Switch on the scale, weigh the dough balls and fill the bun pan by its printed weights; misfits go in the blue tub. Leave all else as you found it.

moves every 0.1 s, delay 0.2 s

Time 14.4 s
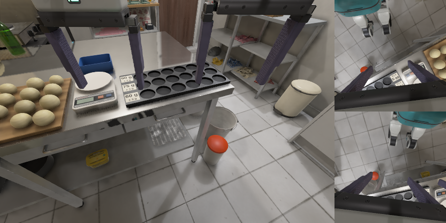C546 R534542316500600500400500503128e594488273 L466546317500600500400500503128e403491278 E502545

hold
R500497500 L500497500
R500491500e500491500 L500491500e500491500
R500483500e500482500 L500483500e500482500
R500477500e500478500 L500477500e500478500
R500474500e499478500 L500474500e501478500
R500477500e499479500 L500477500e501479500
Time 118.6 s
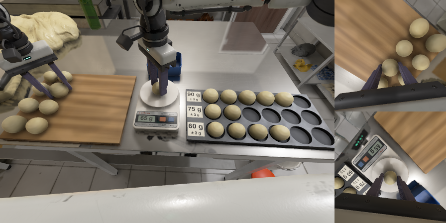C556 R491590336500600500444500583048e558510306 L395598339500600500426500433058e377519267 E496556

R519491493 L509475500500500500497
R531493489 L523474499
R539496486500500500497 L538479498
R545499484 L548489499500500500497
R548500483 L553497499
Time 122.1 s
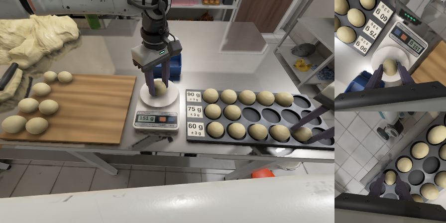C556 R606599296500600500444500583041e637541228 L491592336500600500426500433050e429511296 E496556

hold
hold
R500499500 L500499500
R500492500 L500493500
R498484501 L500484500
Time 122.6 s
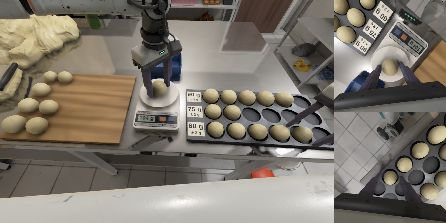C556 R606599296500600500444500583070e637541228 L491592336500600500426500433067e429511296 E496556

R492476503 L498475500
R483471506 L493472499
R469476511 L477477496
R457484515 L460487494e465489488
R451490517 L452496493e458493485
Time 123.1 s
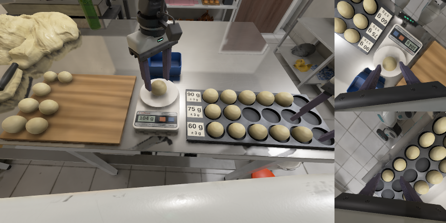C556 R602589298500600500444500583070e637538233 L489582336500600500426500433067e427506295 E496556

R449494518 L451501491e458499484
R449497518 L450503491e459502482
R449497518e478469545 L450503492e461503480
R449496518e473470544 L450503492e463504479
R449496518 L450503492e465506477
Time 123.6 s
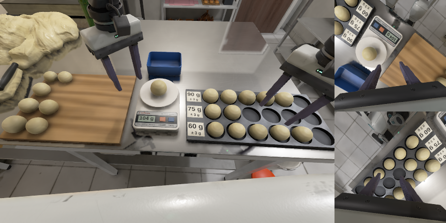C556 R579583306501600500444501583070e632520258 L467579332500600501426500433067e405504286 E496556

R448496519 L450503492e467508476
R448496519 L450503491e470508475
R449496519 L450503492e472507473
R449496519 L451503492
R449496519 L451503492
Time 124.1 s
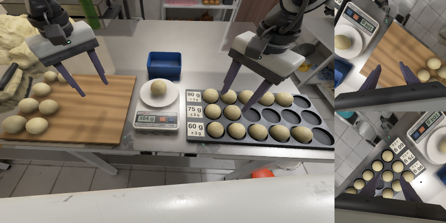C556 R547581316501600499444501583070e613506282 L436581327500600500426500433067e385507272 E496556

R449496519501500501500 L450504491
R449496519 L452503492
R449496519e452496518 L456503493
R451496519e452497514 L463505494
R454497517 L471507495
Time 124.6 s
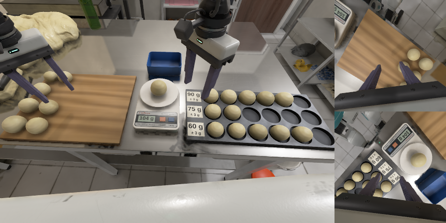C556 R518579326501600499444501583070e587503298 L409583322501600500426501433067e372514256 E496556

R460498515 L480509497
R467500513 L489510498
R477503510 L496506499
R486504507
R494503504
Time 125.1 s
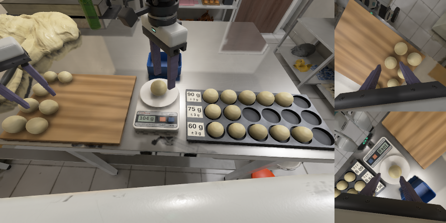C556 R496578334500600499444501583070e562504304 L395586320500600500426500433067e368518249 E496556

hold
L500500500
R500500500
R500501500500500500497 L500502500500500500497
R500509500 L500509500
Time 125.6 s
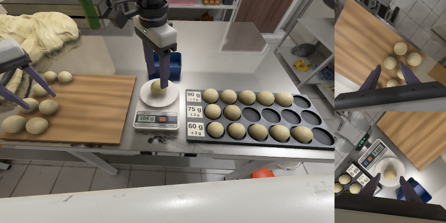C556 R491579336500600500444500583070e558505304 L394587319500600500426500433067e368518249 E496556

R500518500 L500517500e500502501
R500521500500500500497 L500521500e500502501
R500520500 L500519500500500500497
R500515500 L500515500
R500510500 L500511500500500500497
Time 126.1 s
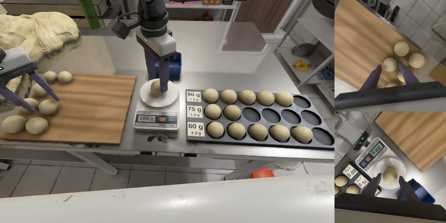C556 R491585336500600500444500583065e558508305 L394594319500600500426500433064e368519250 E496556

R500506500 L500506500
hold
hold
hold
R501499500500500500497 L500499500500500500497
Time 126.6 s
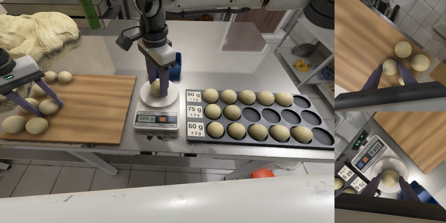C556 R490591336500600500444500583065e558511306 L394599319500600500426500433058e368521250 E496556

hold
R500500500 L500500500500500500497
R500500500500500500497
hold
R500500500500500500497 L500500500500500500497
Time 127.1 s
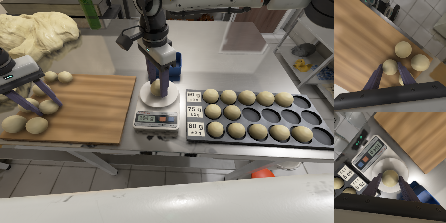C556 R491590336500600500444500583060e558510306 L394599319500600500426500433053e368520250 E496556

hold
hold
R500498500500500500497 L500498500500500500497
R500495500 L500496500
R501491506501502501500 L501489500
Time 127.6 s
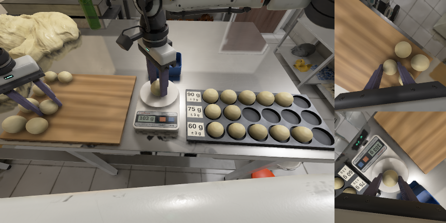C556 R491590336500600500444500583057e558510306 L394599319500600500426499433051e368520250 E496556

R504488515502506502497 L503480500501500500497
R507488525503510503500 L512475502500499500500
R510493534504514503500 L525476505500498500500
R512497541505516504497 L537483507500497500500
R513499542505517504500e502503501 L545492508500497500497e516485524
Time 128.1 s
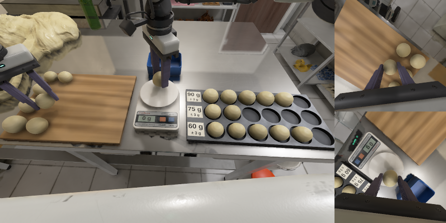C556 R493585345497600504454495588055e560509306 L398589320500600500426500432048e368518251 E496556

R513499542505517504500e498503501 L549498508500497500500
R512499542505517505500 L550500508500496500500
R513501542506517504497 L550501508500496499500
R514503542506517504500 L550502508500496499500
R511509536505514504500 L550501508500496499497
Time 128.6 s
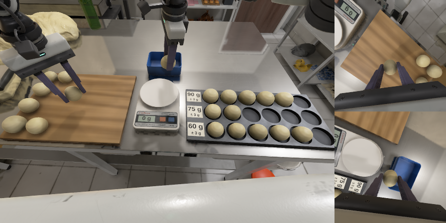C556 R500585368491599514486485598053e560512306 L424586325499600500431499427046e377511264 E496556

R508518526504510503500 L550501508500496499500e531491527
R504523516503506501500 L550501508500496499500
R501523506 L549501508500497500500
R499519501501500500497 L550501508500497499500
R500513500 L550501509501496499500
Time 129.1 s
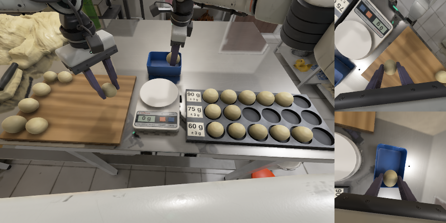C556 R505593383491597522507478597052e556520308 L452587329499600499437499422045e394507280 E496556

R501508499500500500500 L548501508501496500500
L545501507501497500500e538499515
L540502507500497499500e534500511
L534502506500497499500
L528503505
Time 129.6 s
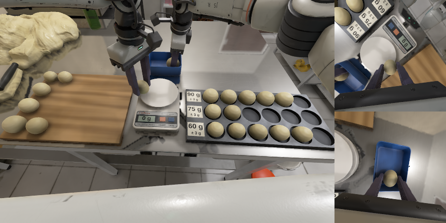C556 R505598383490597523507478597051e556523308 L478588334499600500442499418045e416507292 E496556

L522505504501499500500
L514507502
L506508501
L501506500500500499500
hold
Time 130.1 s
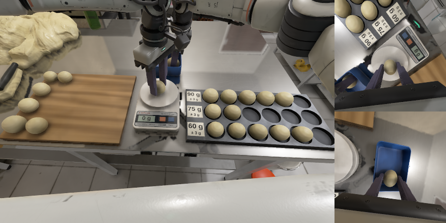C556 R505598383490597523506478597050e556523308 L491591336499600500445499416045e429509296 E496556

hold
hold
R500501500500500500514 L500500500500500500519
hold
hold
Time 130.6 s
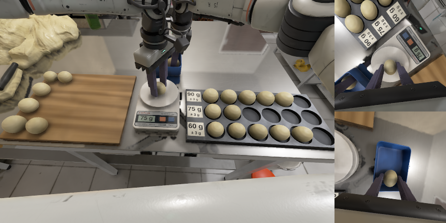C556 R505598383491597523506478597050e556523308 L491592336500600500445500416045e429510296 E496556

hold
hold
hold
R500496500 L500496501
R500489498 L500489501
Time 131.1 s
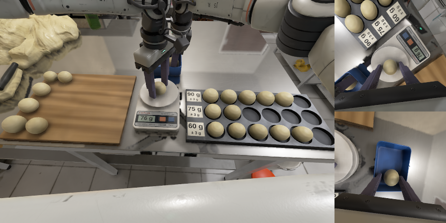C556 R505599383491597523506478597064e556523308 L491592336500600500445500416064e429510296 E496556

R501480495 L497481499
R502472492499499500500 L490475496
R498471484498495499500 L478478492
R491478472497489497500 L464488487
R487485464496485496500 L456496484e458491484
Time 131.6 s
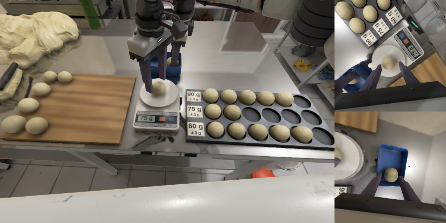C556 R505589380490597522505479598064e559518308 L487582335500600500445500416064e426507295 E496556

R487490461495484496500 L452500484
R488493461494484496500e500487496 L452501483
R487494462494484495500 L452502483
R487494461495484495500 L452502483
R487494461495484496500 L451503483
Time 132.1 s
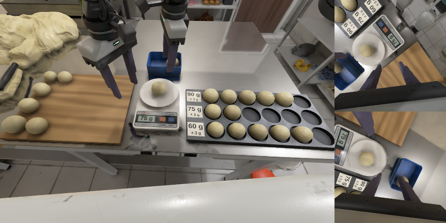C556 R498582360493599512475487596064e562509305 L463581326500600500445500416064e403503285 E496556

R488495464495485497500 L452502482e464505469
R489497468495486497500 L452502483e467505467
R492499474496489497500 L452502483
R494502482497493498500 L452502483
R496504489498496499500 L452502483
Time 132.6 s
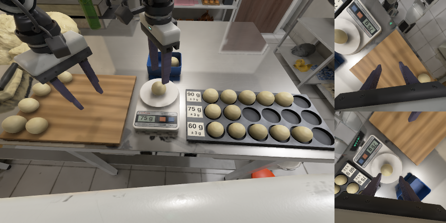C556 R492579340498600502448497585064e560505304 L436582316501600500445501416064e382507268 E496556

R499503496499498499500 L452502483
L453502483
L455503484
L460503486500499501500e489513469
L466503488
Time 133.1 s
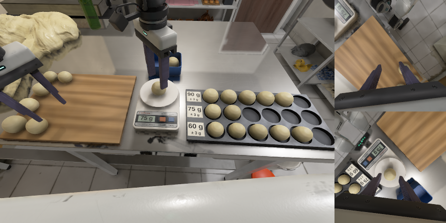C556 R491580336500600500443500582064e558505304 L409584306501600500445500417064e367516246 E496556

L475504491
L483506495
L490505497
L496503499
hold
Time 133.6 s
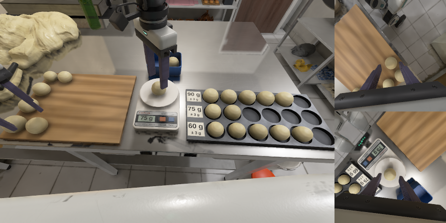C556 R491580336500600500443500582064e558505304 L395586301501600500446500416064e363523233 E496556

hold
hold
R500508499500500500497 L501509500500500500497
R500517499 L501519500
R500520500 L500523500
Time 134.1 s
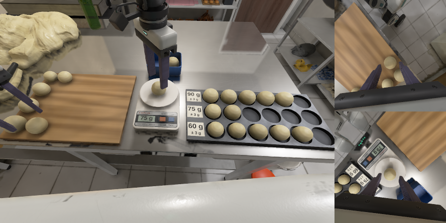C556 R491580336500600500444500583064e558505304 L394587301500600500446500416064e363524233 E496556

R499517500500500500497 L500521500
R500513500 L500516500500500500497
R500509500 L500511500
R500505500 L500505500
hold
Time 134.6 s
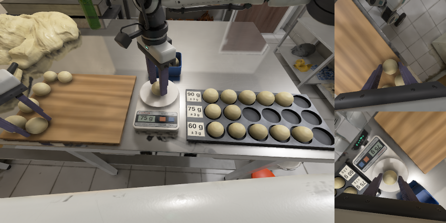C556 R491589336500600500444500583058e558509306 L394598301500600500446500416058e363526233 E496556

R500500500
hold
R500500500500500500497 L500500500500500500497
hold
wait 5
R500500500500500500497 L500500500500500500497
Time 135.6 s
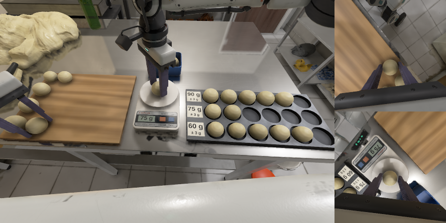C556 R491590336500600500444500583055e558510306 L394598301500600500446500416056e363526233 E496556

hold
R500500500500500500497 L500500500500500500497
hold
hold
R500500500500500500497 L500499500500500500497
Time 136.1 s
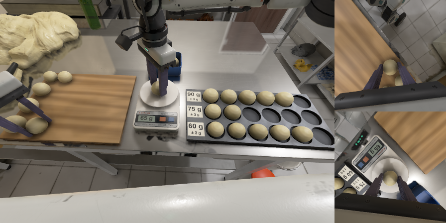C556 R491590336500600500444500583052e558510306 L394598301500600500446500416051e363526233 E496556

R500497500 L500497500
R502494500 L501492500
R509491498500500501497 L502483501500500500497
R518491495500499501500 L507476503
R529493492500498500500 L519474507
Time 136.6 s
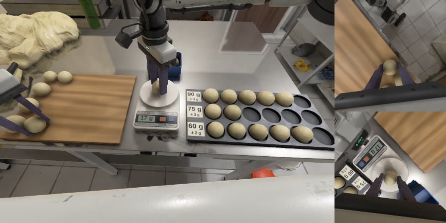C556 R491589336500600500444500583050e558509306 L394597301500600500446500416049e363526233 E496556

R539496490e537491493 L532477511e508479525
R546499489500498500497e543492490 L542486515500500500497e512475533
R548499488 L548495517e516478538
R548500487499498499500 L550501517e520482541
R549500487499497499500 L549502518e523485541
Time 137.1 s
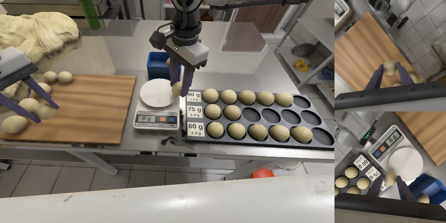C556 R511586331499600501441499581047e577505302 L410585307500600500446499416047e366518244 E496556

R549499488 L549501518e526485539
R549499488499498500497 L550501517501501499497e530487538
R549500487499497499500 L550501517
R549499487 L550502518500500499500
R549499488499498499500 L549502518
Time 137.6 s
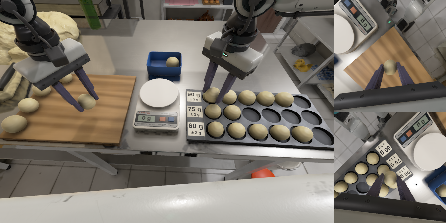C556 R539586324499600500437499578046e603506291 L438586317499600500445499416046e380508267 E496556

R549500488499498499500 L549502518
R545503488500498500500e529512466 L550501517e541496527
R540508489500498500500 L549501517
R531515492 L546501517
R521521495499499499500 L543502516
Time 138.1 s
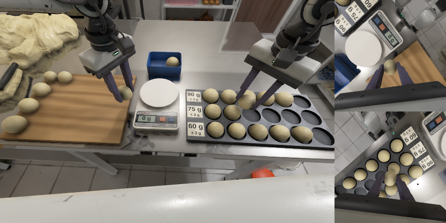C556 R565587317499600501434499575045e623513272 L466587327499600499445499416045e402506285 E496556

R510521497 L537502514
R503519499 L532502512
R500514500 L525504509
R500509500 L519506507
R500504500 L510508504
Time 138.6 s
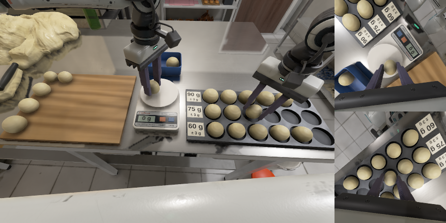C556 R573597315499600500433500574045e628520265 L486588334499600499445499416045e423509295 E496556

R500501500 L503507502
L500504501
hold
hold
hold
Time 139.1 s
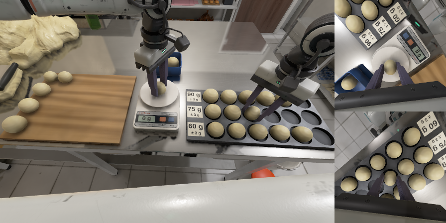C556 R573599315500600500433500574045e628521266 L491591336500600500445500416045e429511296 E496556

R500500500500500500519 L500500499500500500516
hold
L500500500
hold
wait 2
R500495500 L500496500
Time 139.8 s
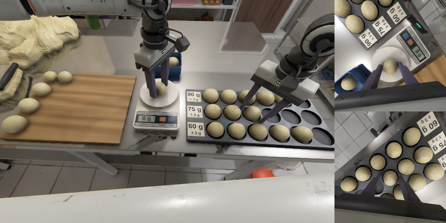C556 R573599315500600500433500574064e628521266 L491592336500600500445500416061e429511296 E496556

R500487500 L500489500
R496479501 L495482501
R489473503 L488477503e492486494
R476473507e487481517 L477479506
R462479510e476475529 L463487508
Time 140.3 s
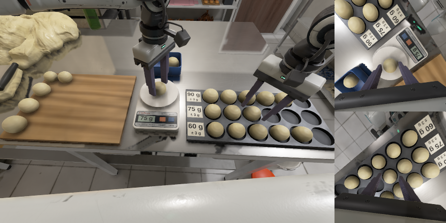C556 R572594315500600500433500574064e628519266 L490587336500600500445500416061e428509296 E496556

R452486512 L454496510
R449492513 L451500511
R449495513 L452502511
R448495514 L452503511
R448495514e457488528 L451504511
